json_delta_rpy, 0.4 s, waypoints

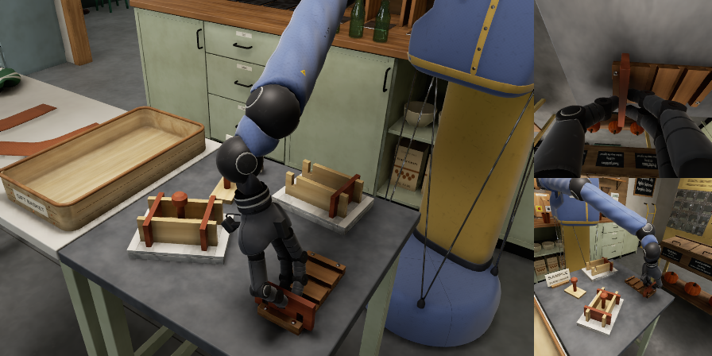R 1016 207 865, -9 36 -93, -96 -27 -1, 6, tips 0 -16 176, 15 13 177, -15 13 177. Camera 1431 639 1493, -55 -64 -54, -76 64 1

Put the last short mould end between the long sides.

{"arm": {"position": {"x": -4.9, "y": -4.7, "z": 51.8}, "rotation": {"roll": 0.0, "pitch": 0.0, "yaw": -1.0}, "grip": 0.00, "thumb": {"thumb_x": 0.0, "thumb_y": 30.0, "thumb_z": -16.6}, "index": {"index_x": 0.0, "index_y": -22.8, "index_z": -10.8}, "middle": {"middle_x": 0.0, "middle_y": -22.9, "middle_z": -11.0}}}
